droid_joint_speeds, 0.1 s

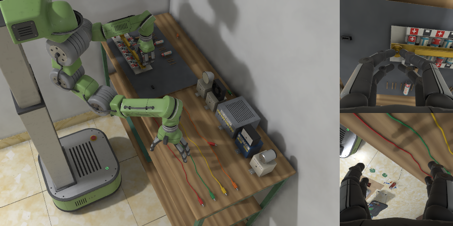R joints 52 -14 64 67 116 147 118, 330 -540 91, 1 -11 -99, 63 -77 9, 126, tips 18 -74 147, 18 74 147, -18 74 147, -18 -74 147. L joints -25 -9 69 49 126 141 65, 479 13 72, 0 0 -100, -8 100 0, 6, tips 18 13 147, 18 -9 145, -18 -12 146, -18 11 147. Torso joints 739. Base. Camera -49 -1109 1206, 33 52 -78, 88 -47 6

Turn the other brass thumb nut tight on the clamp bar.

[0.00, 0.00, 0.03, -0.02, -0.03, 0.03, -0.02, 0.00, 0.000, 0.000, 0.000, 0.000, 0.000, 0.000, 0.000, 0.000, 0.000, 0.000, 0.000, 0.000, -0.10, -0.05, 0.30, -0.36, 0.10, -0.17, -2.00, 0.93, 0.000, 0.000, 0.000, 0.000, 0.000, 0.000, 0.000, 0.000, 0.000, 0.000, 0.000, 0.000, -0.008, 0.000, 0.000, 0.00]
